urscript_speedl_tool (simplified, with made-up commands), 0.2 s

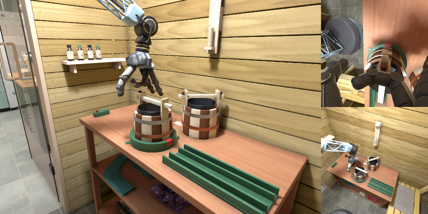R -107 201 820, -16 97 -15, 72 23 66, 29, tips 0 -77 175, 30 122 160, 0 -25 119, -30 122 160. Camera 1191, 0 31 95, 100 0 0

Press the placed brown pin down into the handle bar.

speedl(in_tool([-0.005, 0.011, 0.033, 0.00, 0.00, 0.00]), a=5)
rq_move(203)
set_thumb([0.000, -0.007, 0.000])
set_index([0.000, 0.000, 0.000])
set_middle([0.000, 0.000, 0.000])
set_ring([0.000, 0.000, 0.000])
